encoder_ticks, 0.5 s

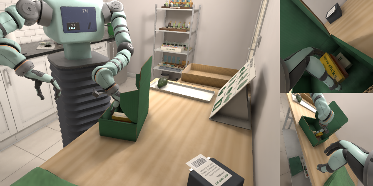R joints 24 65 -27 105 106 -67 -13, 435 -274 205, 3 5 -100, 53 85 6, 40, tips 13 13 104, 18 65 105, 4 66 105. L joints 52 -1 -56 53 41 -108 134, 511 3 69, -1 0 -100, -76 -65 0, 81, tips 12 15 101, 18 -94 102, 3 -93 104. Torso joints 421. Base. Camera 1172 -385 528, -74 53 -41, 58 82 2
2320,2785,1741,3243,3255,1283,1901,40,13,13,104,18,65,105,4,66,105,2638,2035,1408,2655,2510,824,3571,81,12,15,101,18,-94,102,3,-93,104,421,0,0,2048

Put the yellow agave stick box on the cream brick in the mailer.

2320,2785,1741,3243,3255,1283,1901,40,12,13,104,18,65,105,4,66,105,2635,2043,1434,2697,2522,773,3577,81,12,20,98,18,-99,98,3,-100,100,421,0,0,2048
